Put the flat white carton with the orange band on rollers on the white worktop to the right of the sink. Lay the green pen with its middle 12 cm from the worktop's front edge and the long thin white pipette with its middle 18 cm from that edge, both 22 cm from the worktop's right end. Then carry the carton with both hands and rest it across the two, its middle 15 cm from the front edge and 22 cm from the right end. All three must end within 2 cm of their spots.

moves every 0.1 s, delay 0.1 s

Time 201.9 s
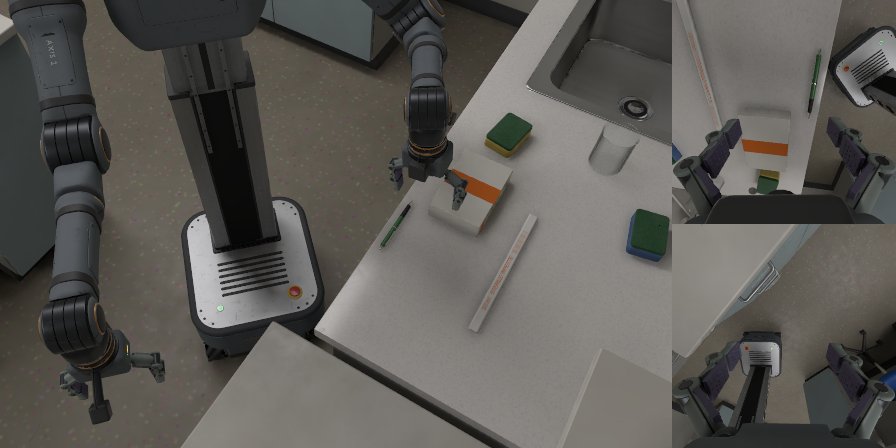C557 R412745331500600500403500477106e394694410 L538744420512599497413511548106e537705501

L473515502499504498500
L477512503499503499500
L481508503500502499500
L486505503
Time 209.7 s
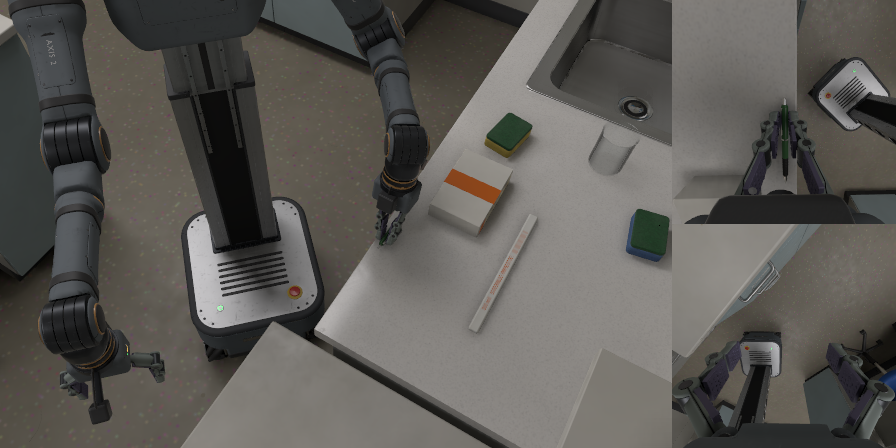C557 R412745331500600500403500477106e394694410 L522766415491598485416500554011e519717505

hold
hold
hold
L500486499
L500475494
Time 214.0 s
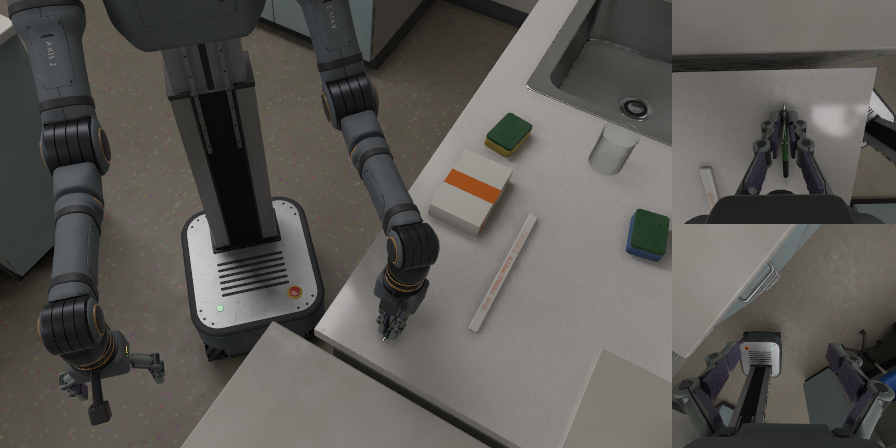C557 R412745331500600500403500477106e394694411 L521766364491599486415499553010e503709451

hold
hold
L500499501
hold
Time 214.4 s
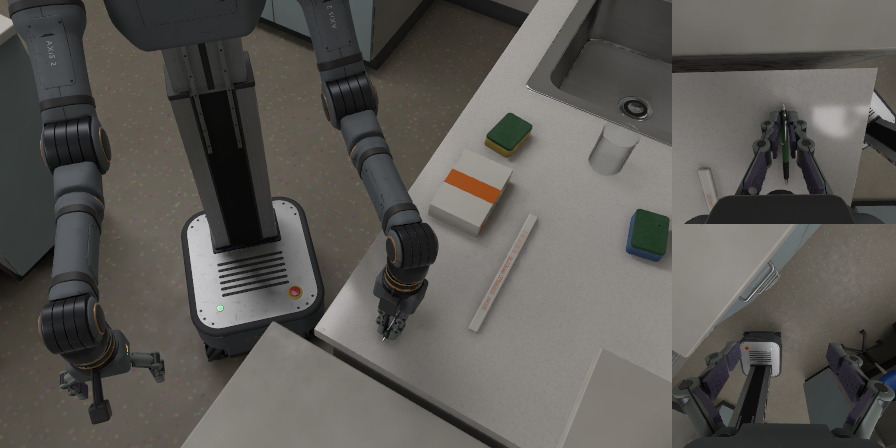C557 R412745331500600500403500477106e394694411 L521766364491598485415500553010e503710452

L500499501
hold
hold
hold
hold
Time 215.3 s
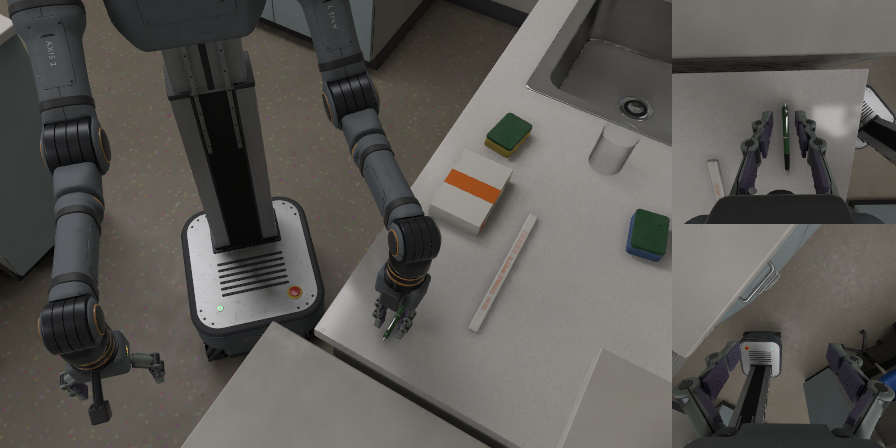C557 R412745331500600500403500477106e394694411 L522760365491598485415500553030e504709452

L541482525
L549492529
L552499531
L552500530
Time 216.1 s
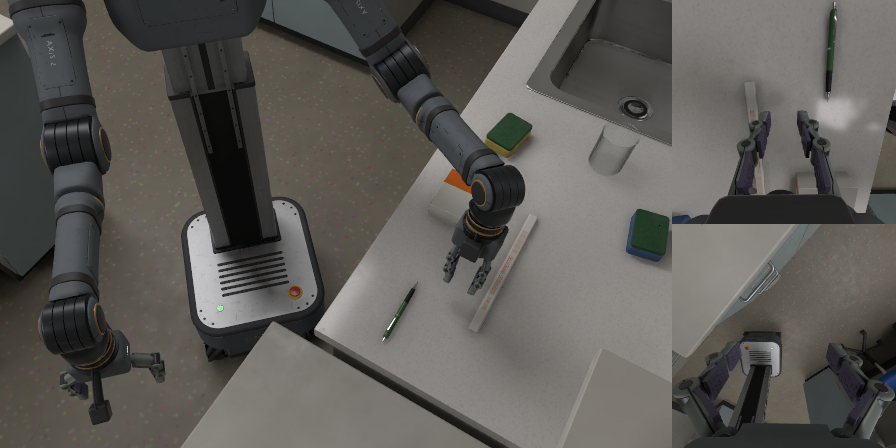C557 R412745331500600500403500477106e394694411 L557754384490598485415500553036e527706466

L543500526
L538500523
L531499520
L525498516
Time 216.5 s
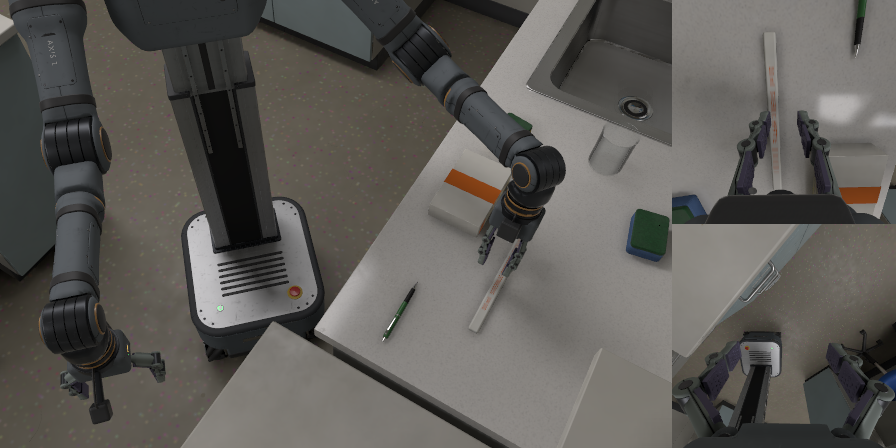C557 R413745331500600500403500477106e394694411 L574755394490598485415500553036e537700473

L514498510
L505499505
hold
hold
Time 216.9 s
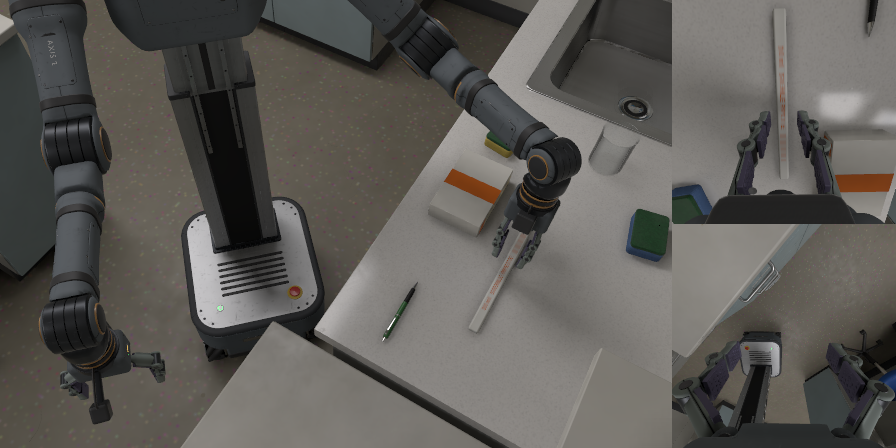C557 R413745331500600500403500477106e394694411 L578755397490598485415500553036e539699474

hold
hold
hold
L498498501
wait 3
L498508501
L499518501
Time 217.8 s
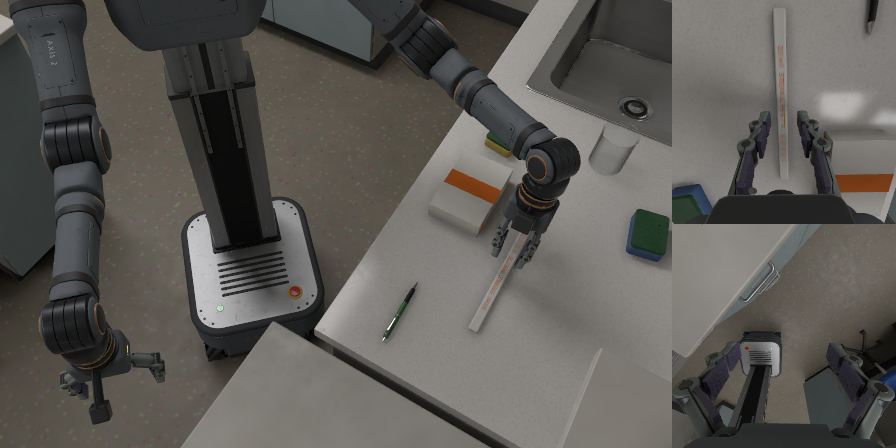C557 R413745331500600500403500477106e394694411 L578755397491598485415500553036e539699474

L499524501
L499521501
L499516502
L499511502
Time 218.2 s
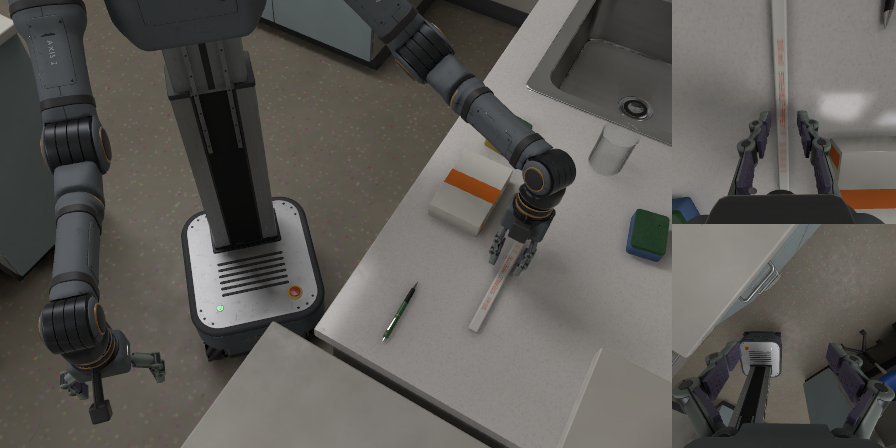C557 R413745331500600500403500477106e394694411 L578763397490598485415499553036e537700472

hold
L498501501
hold
L498499501500500500464
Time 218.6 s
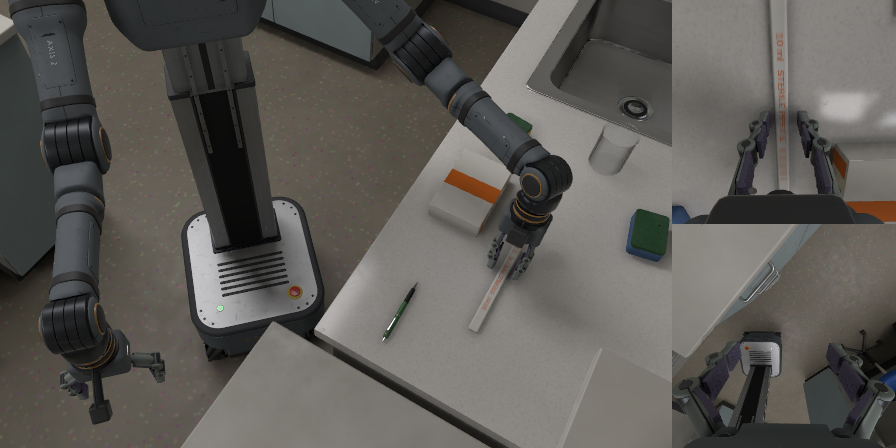C557 R413745331500600500403500477106e394694411 L578766397490598485415500553036e536701471

hold
hold
L499498501
hold
hold
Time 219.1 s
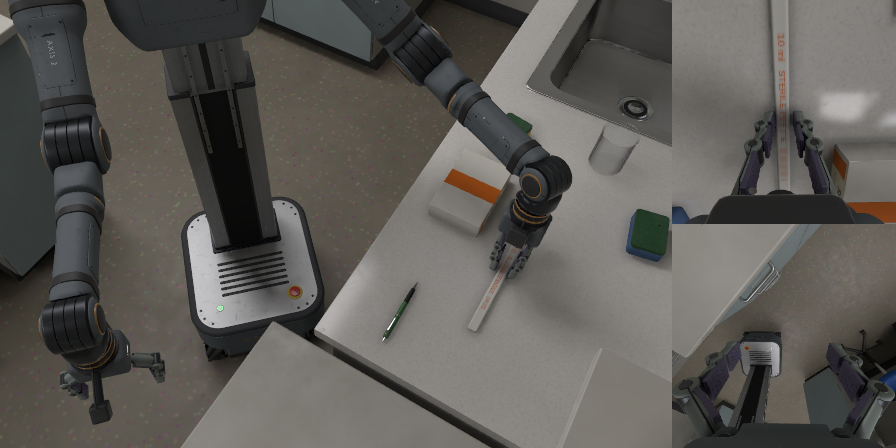C557 R413745331500600500403500477106e394694411 L578766397490598485415500553019e536701471

hold
hold
hold
hold
L498485501
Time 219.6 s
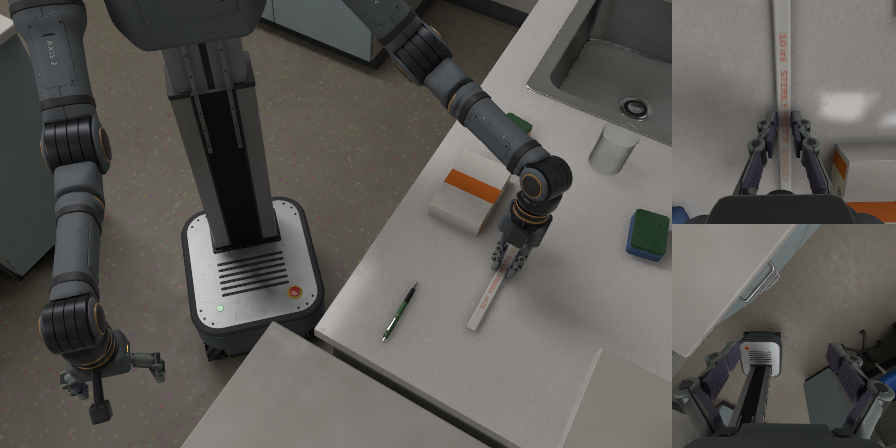C557 R413745331500600500403500477106e394694411 L578766397490598485415500553019e536701471

L498472501
L494459497
L486457492
L473468481
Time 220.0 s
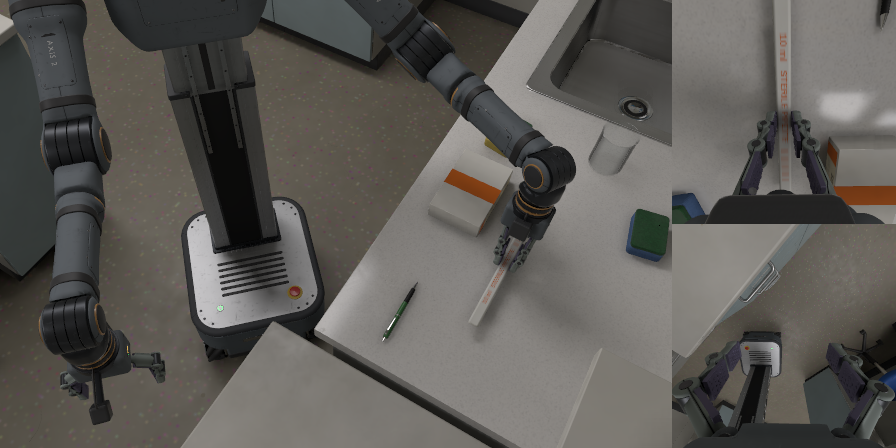C557 R413745331500600500403500477106e394694411 L578758396491598485415500553019e538700473

L461483472
L453495465
L451497462
L451498463
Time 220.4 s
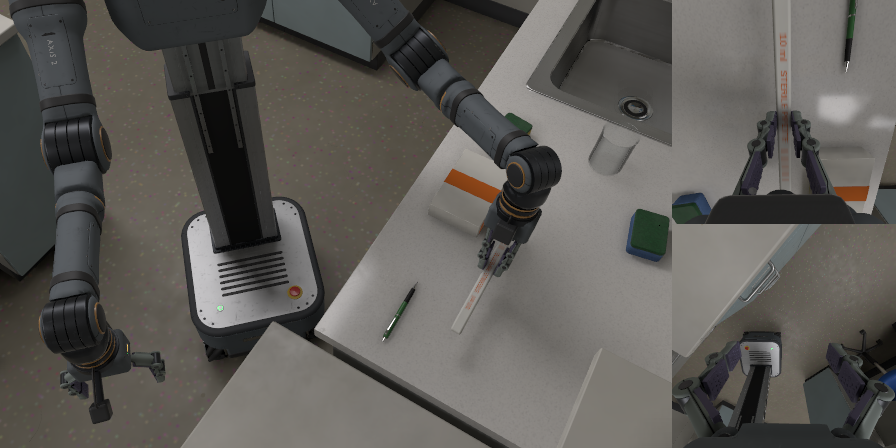C557 R412745331500600500403500477106e394694410 L563750385490598485415500553019e530703464

L452499465
L453500466
L456504468
L467516477
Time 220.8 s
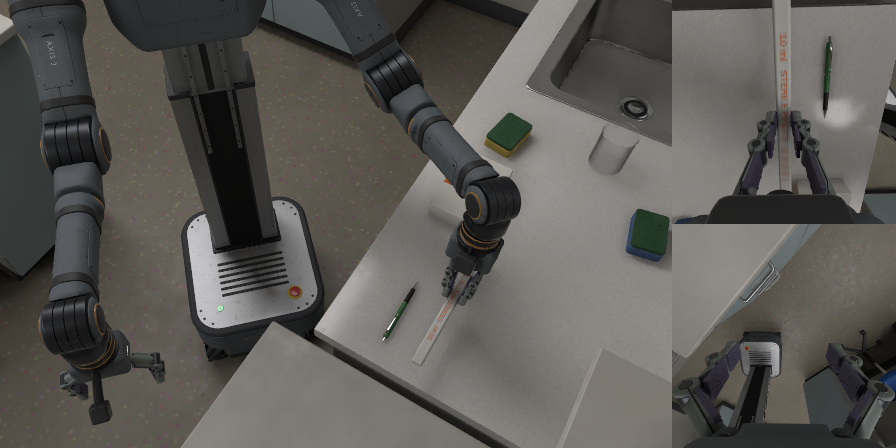C557 R412745331500600500403500477106e394694411 L548750373490598485415499553019e522704456

L481528487
L492532496
L499529501
L500522503
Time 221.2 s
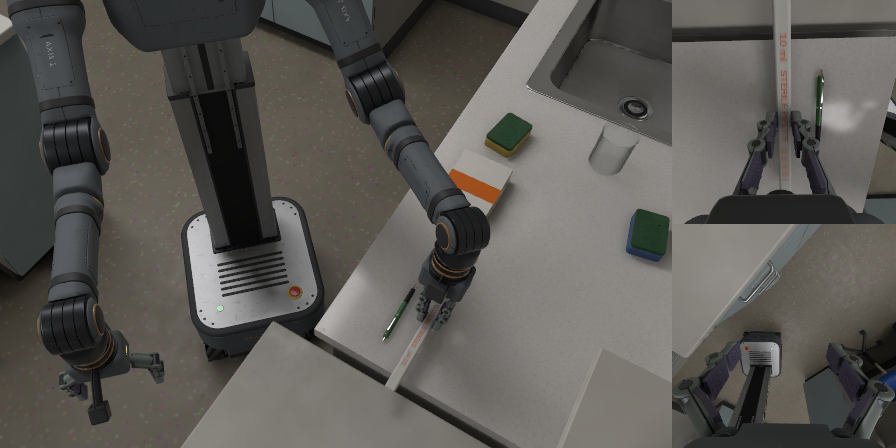C557 R412745331500600500403500477106e394694411 L539760366490598486415499553019e514704450

L500515503
hold
L500501501500500499517
L500499501
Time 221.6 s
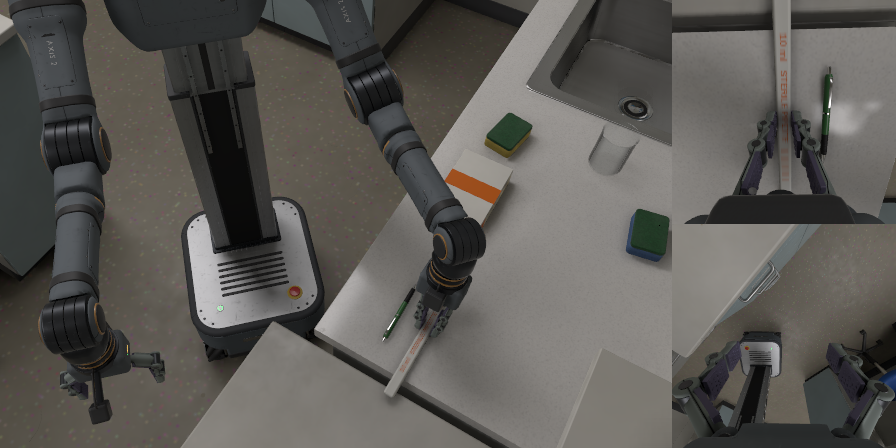C557 R412745331500600500403500477106e394694411 L539766366490598485415500553019e514704451

hold
hold
hold
hold
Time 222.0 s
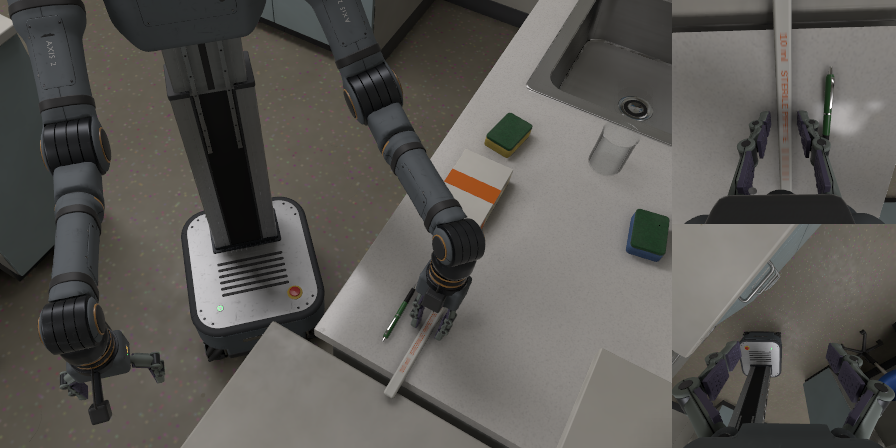C557 R412745331500600500403500477106e394694411 L539766366491599485415500553036e514704450

hold
hold
hold
L500499502
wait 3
L499482502
L501467506500501499500
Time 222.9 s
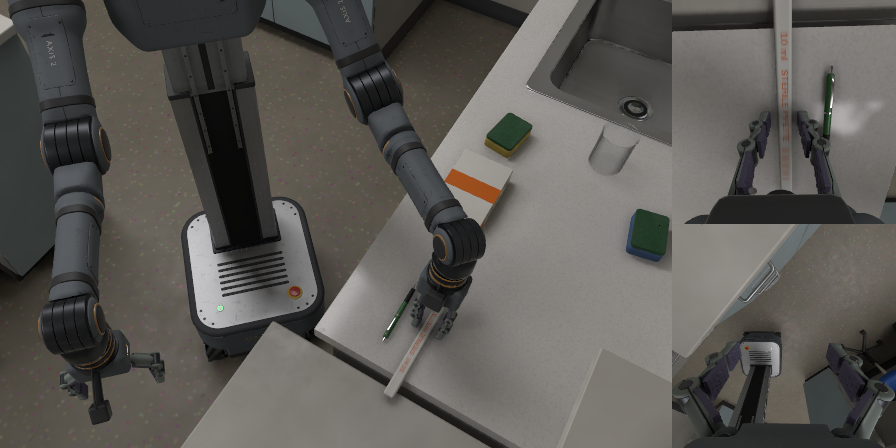C557 R412745331500600500403500477106e394694411 L539766366491599485415500553036e514704450

L506462519502507495500
L511469536505514491534
L516480551508521487500
L519488559509524485500
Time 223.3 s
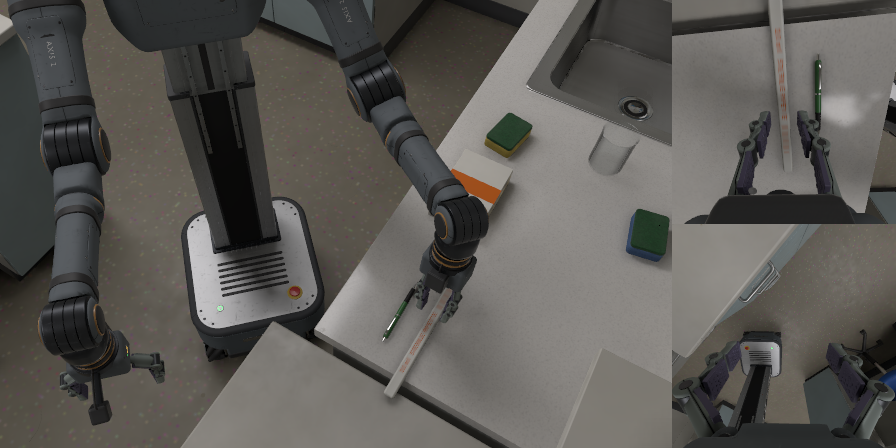C557 R412745331500600500403500477106e394694411 L542755372496599488420504560036e516707456

L520494562510525484500
L521495563510526484500
L521496563510526484500
L521496563510526483500
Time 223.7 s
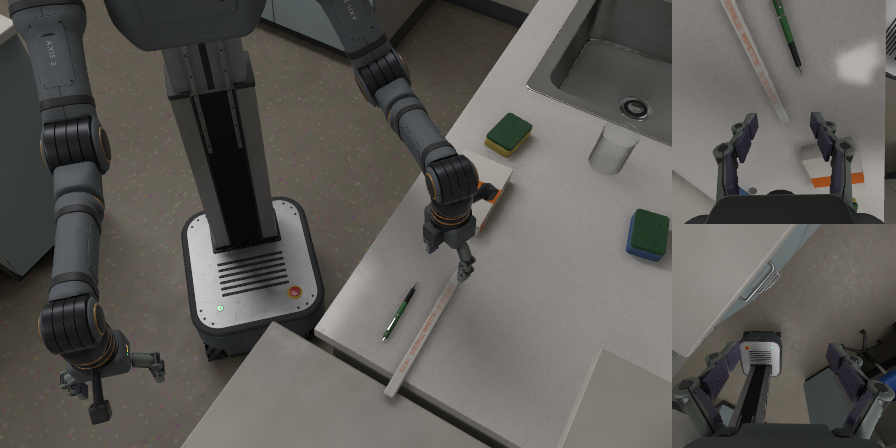C557 R412745331500600500403500477106e394694410 L550751397516599498448510585070e522714478

L521495563510525483500
L521494561510525484500
L519495556510523485500
L517495550509521487500
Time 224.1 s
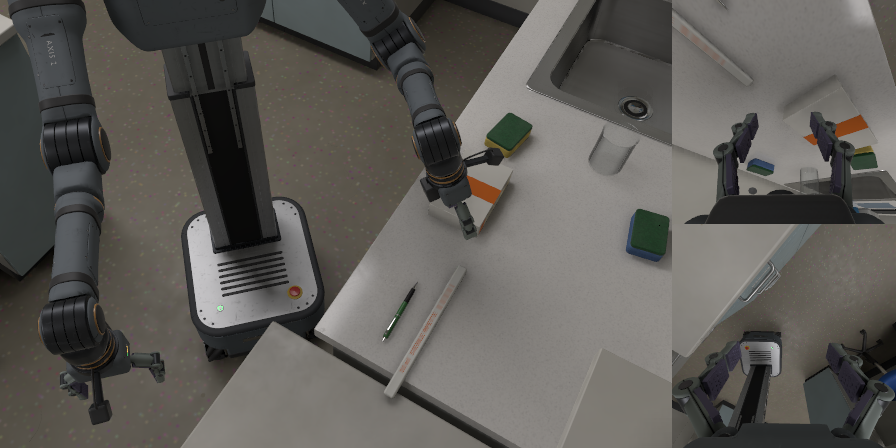C557 R412745331500600500403500477106e394694410 L557749417535594500476509597070e530712497

L513496541507517489500
L510496533506513492500
L505497520504508495500
hold
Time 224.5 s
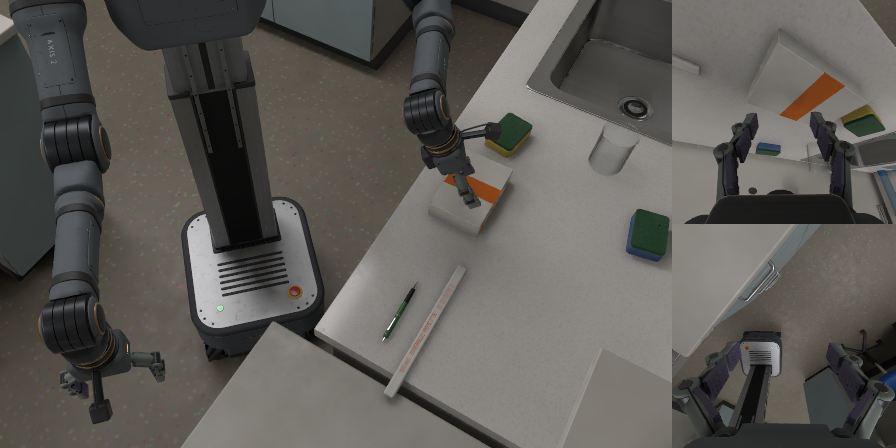C557 R413745331500600500403500477106e394694410 L563748432549587498500502600070e544694514

hold
hold
hold
L500508503
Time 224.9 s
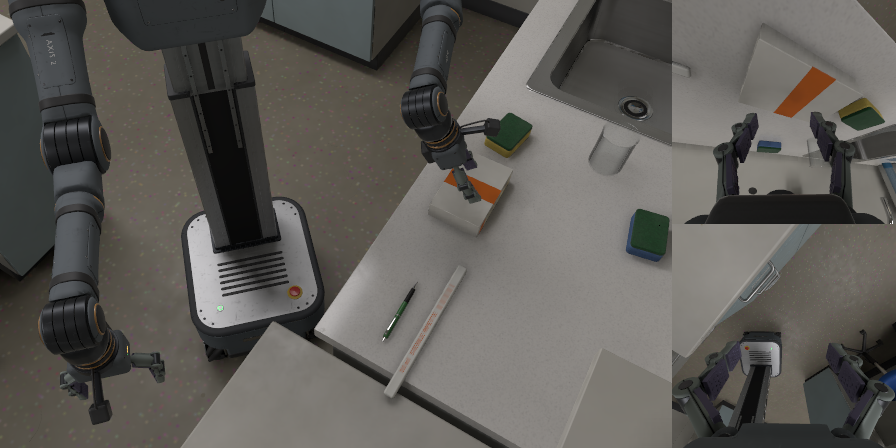C557 R412745331500600500403500477106e394694410 L563748434550586499503500600070e546689515

L502517503
L501522503
L500519502
L499515502
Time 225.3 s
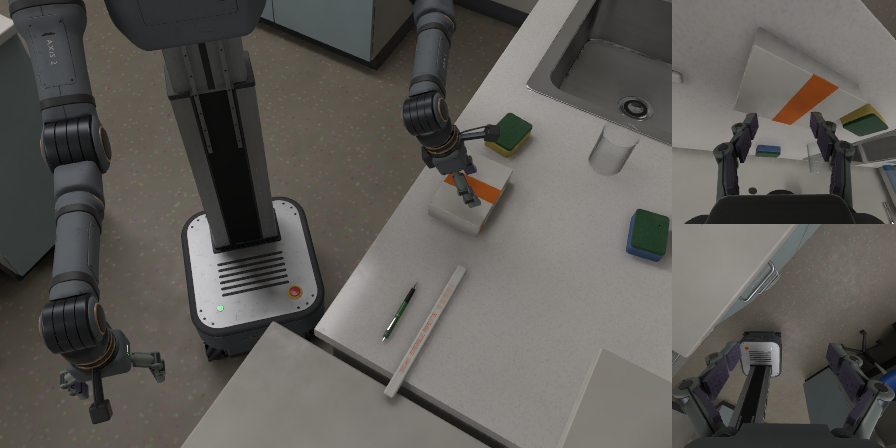C557 R413745331500600500403500477106e394694410 L564754435550587499503500600070e542695516

L499510501
L499505501
L498504501
L492504498500500502500
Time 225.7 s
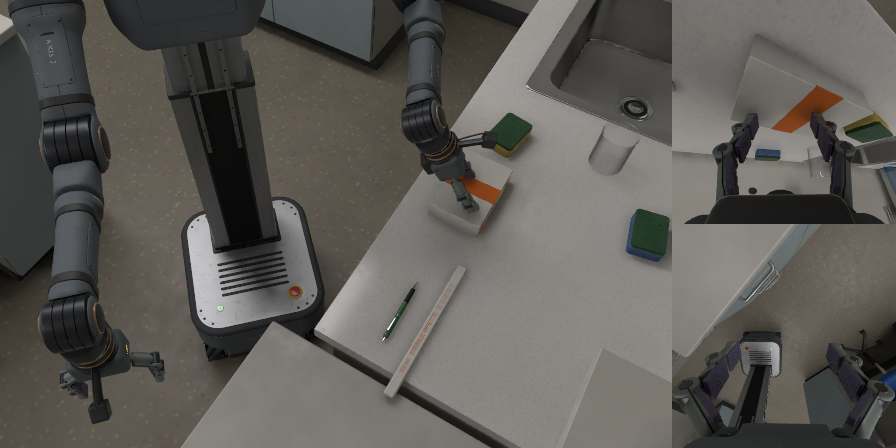C557 R412745331500600500403500477106e394694410 L564757435551586499503500600070e538700517

L485504493500500504500
L477504487500500504500
L471504483500500505500
L467504481499500505500
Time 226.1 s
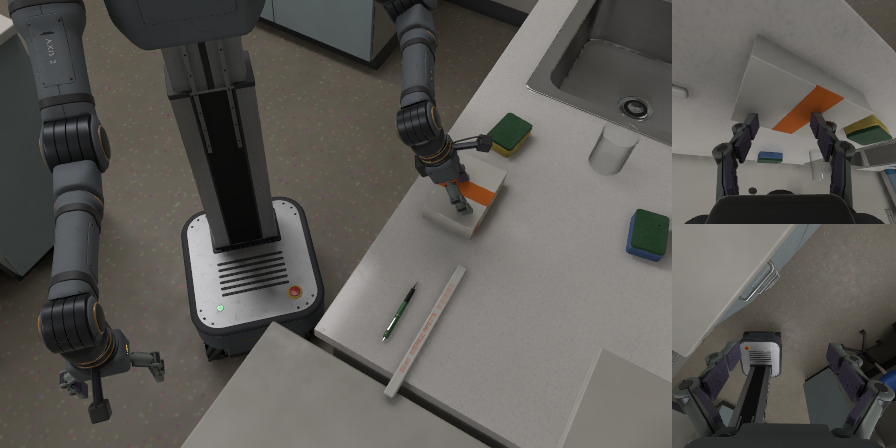C557 R412745331500600500403500477106e394694410 L560757432549587499503499600070e533706514

L466504481499500505500
L466504481499500505500
L466504480499500506500
L466504480499500506500
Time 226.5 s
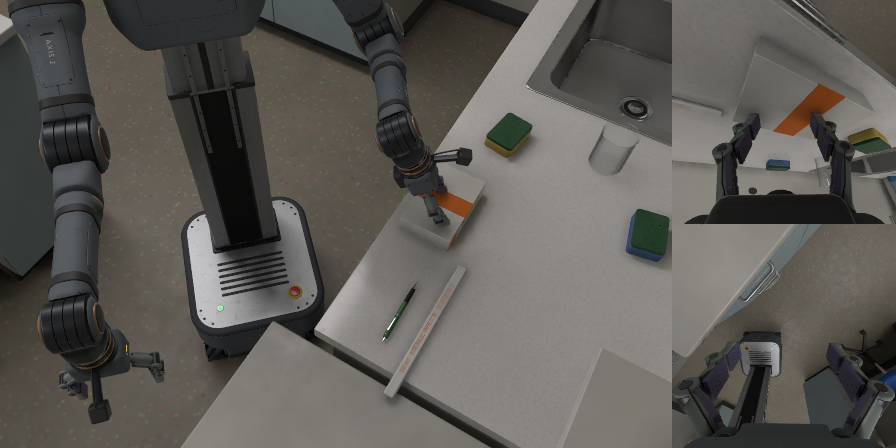C557 R412745331500600500403500477106e394694410 L548757425544590500503499600070e517718506

L467504480499500505500
L468504482499501505500
L471504484499501505500
L477504487
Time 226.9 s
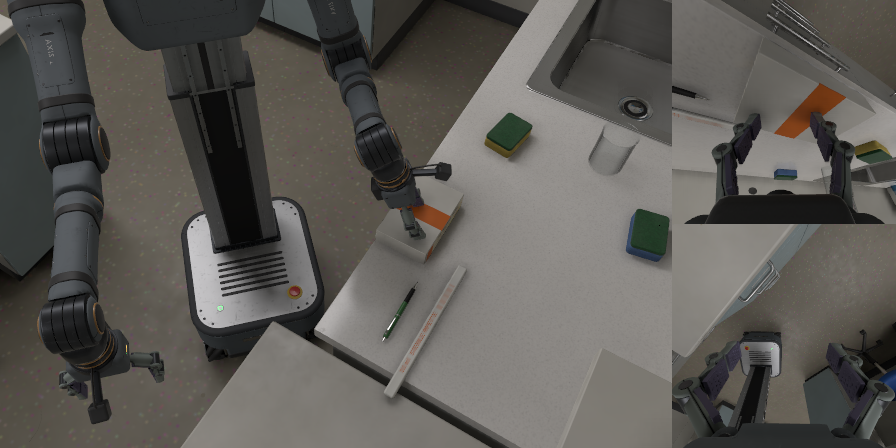C557 R412745331500600500403500477106e394694410 L535757417538593500504499600070e501724495

L483504491499500503500
L490504495
hold
hold
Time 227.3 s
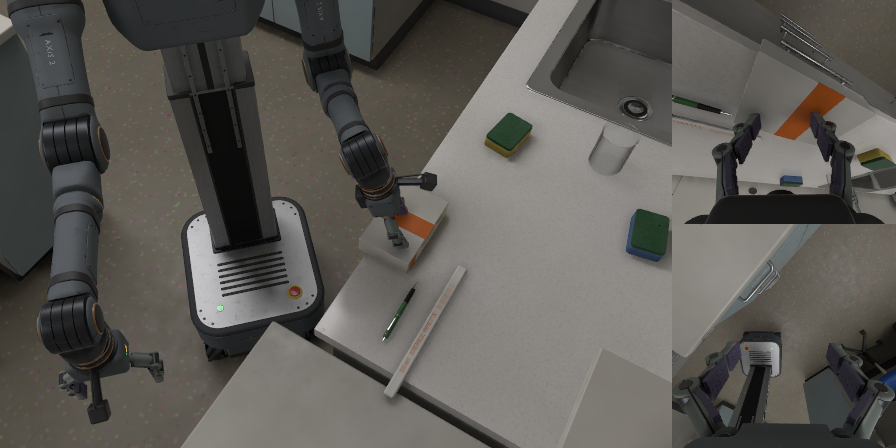C557 R412745331500600500403500477106e394694410 L528757413535594500504499600070e492726490

hold
hold
L495504493499499501500
L490504485499499502500
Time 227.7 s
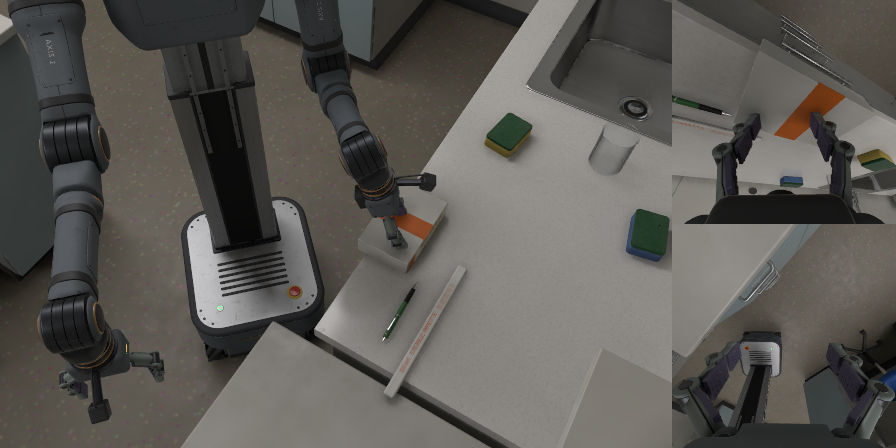C557 R412745331500600500403500477106e394694410 L528757413534594500504499600070e492726490

L484504473499500504500
L481504467499500505500
L479504463499500505500
L478504463499500505500
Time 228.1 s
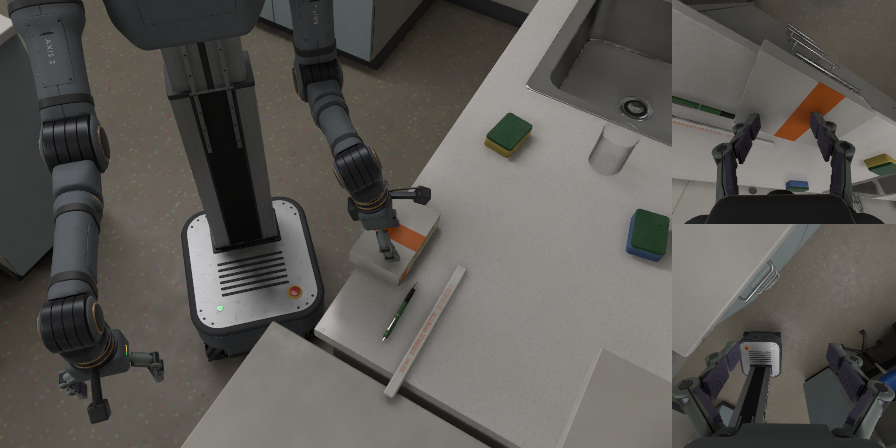C557 R412745331500600500403500477106e394694410 L523757404531595500504499600070e488725481

L477504463498500505500
L477504462498500505500
L477504462499500505500
L478504463499500505500
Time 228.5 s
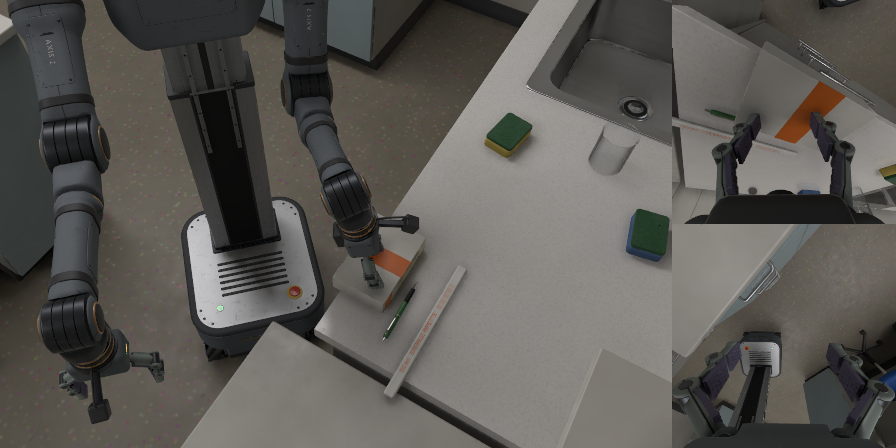C557 R412745331500600500403500477106e394694410 L515758390525597500504499600070e483721467

L480504467499500505500
L482504471498499504500
L486504477499499503500
L490503483499500502505
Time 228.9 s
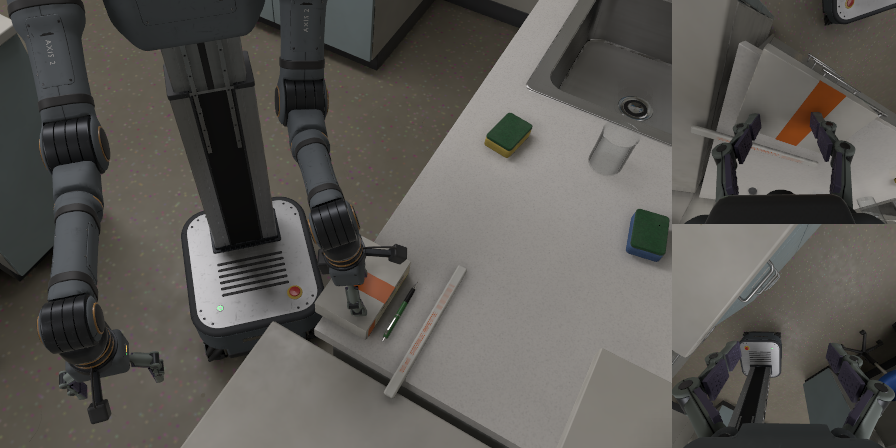C557 R412745331500600500403500477106e394694410 L507758377520598501503499600070e481715456

L495501492499500502500
L498497497
L500489501
L500482501
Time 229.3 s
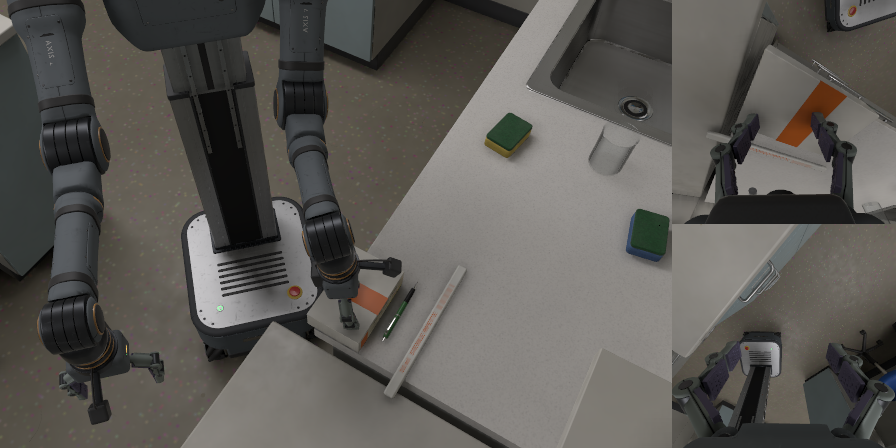C557 R412745331500600500403500477106e394694410 L504758372517598501503499600076e481712452

L500484502
hold
hold
hold
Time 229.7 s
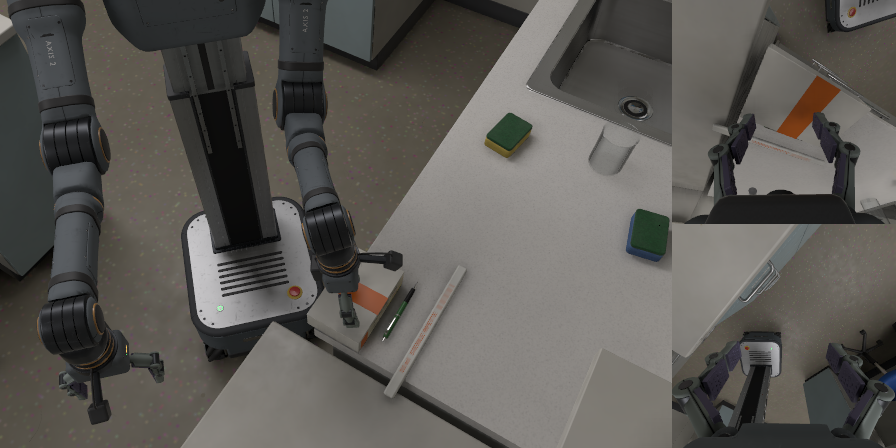C557 R412745331500600500403500477106e394694411 L504753372517599500503500600076e481712452

hold
hold
hold
L501499501
hold
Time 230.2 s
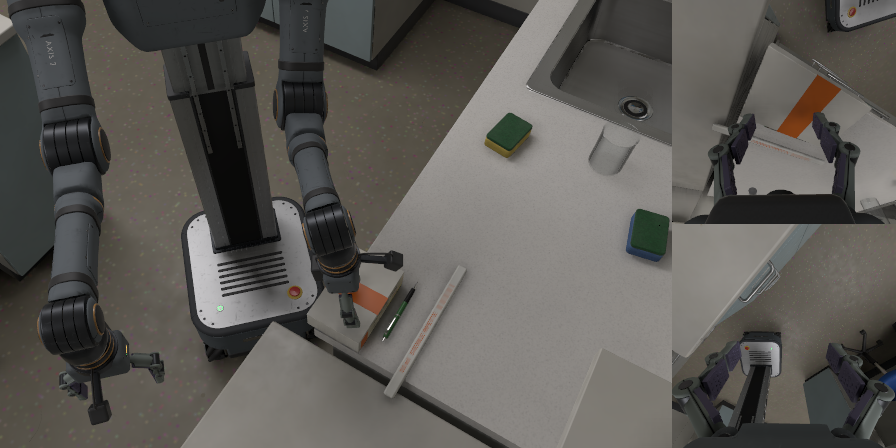C557 R412745331500600500403500477106e394694411 L504753372517599500503500600076e481712451

hold
hold
hold
R515494504502508494460 L505486502498498500494
R530489506503516488460 L512474502496495501500
